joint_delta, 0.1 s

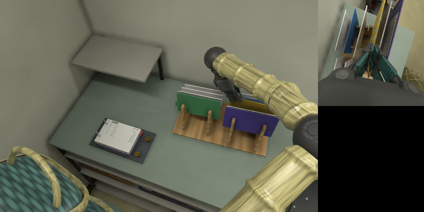R joints 122 32 53 94 -81 -90 139, 802 -245 315, 3 -44 -90, -100 -6 0, 2. Torso joints 708. Base. Camera 91 -293 1213, 51 31 -80, 39 -92 -11

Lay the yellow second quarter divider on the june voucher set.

R521539538483553496457498 T501 B500500500
